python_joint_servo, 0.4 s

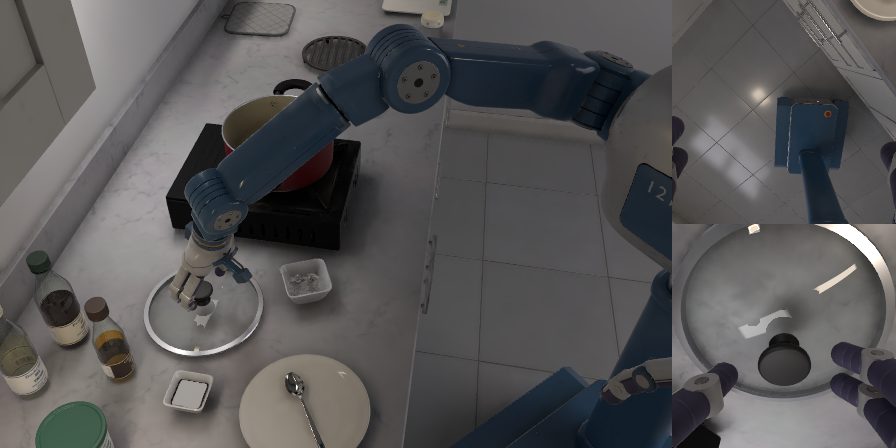R joints 113 19 55 -27 -48 -22, 682 -461 78, 9 -27 -96, 94 35 0, 62, tips 0 -40 146, 12 39 147, -12 39 147. L joints 162 0 73 0 -87 90, 547 225 445, 0 0 -100, 0 -100 0, 126, tips 0 75 145, 12 -74 147, -12 -74 147. Torso joints 819. Camera 912 268 935, -40 -59 -70, -83 56 0
right.servo_j([1.972, 0.335, 0.962, -0.473, -0.845, -0.384])
right.gripper.move(0.062)
right.move_thumb(0.000, -0.040, 0.146)
right.move_index(0.012, 0.039, 0.147)
right.move_middle(-0.012, 0.039, 0.147)
left.servo_j([2.824, 0.000, 1.283, 0.000, -1.525, 1.571])
left.gripper.move(0.126)
left.move_thumb(0.000, 0.075, 0.145)
left.move_index(0.012, -0.074, 0.147)
left.move_middle(-0.012, -0.074, 0.147)
torso.move(0.819)

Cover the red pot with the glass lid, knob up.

right.servo_j([1.890, 0.340, 0.881, -0.448, -0.829, -0.406])
right.move_index(0.012, 0.039, 0.146)
